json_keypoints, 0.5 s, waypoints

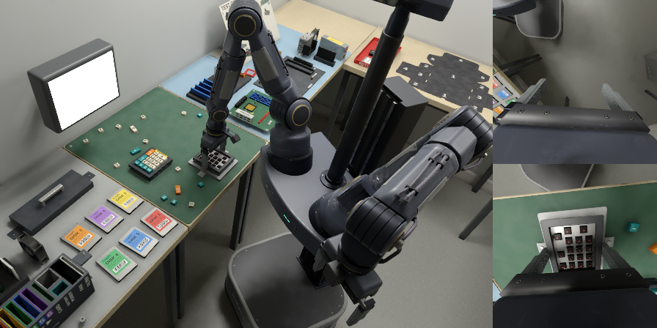R 277 -304 35, 0 0 -100, 84 54 0, 100. L 327 412 358, 0 0 -100, 0 100 0, 110. Base. Camera 707 623 1054, -37 -60 -71, -90 42 11
{"right": {"points": [277.0, -304.1, 155.3, 225.8, -335.8, 35.4, 327.4, -271.4, 35.3]}, "left": {"points": [327.1, 412.1, 477.5, 326.8, 477.0, 357.5, 326.8, 347.0, 357.6]}, "base": [0.0, 0.0, 0.000]}

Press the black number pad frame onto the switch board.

{"right": {"points": [276.9, -304.0, 141.3, 230.0, -333.2, 21.3, 323.2, -274.0, 21.3]}, "left": {"points": [326.6, 411.9, 476.9, 326.1, 476.6, 356.7, 326.2, 346.7, 357.0]}, "base": [-0.3, 0.0, 0.000]}
